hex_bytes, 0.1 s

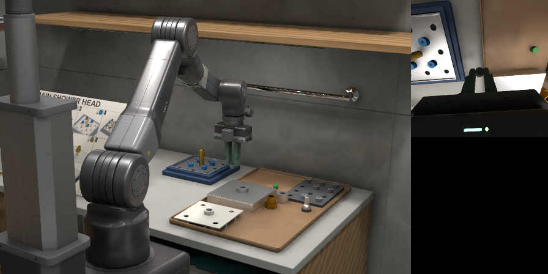R 90 603 1849, 0 100 0, 85 0 -53, 16. Base. Camera 677, 0 27 96, 100 -1 0

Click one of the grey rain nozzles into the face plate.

7E16EE822800800800FF8800800800
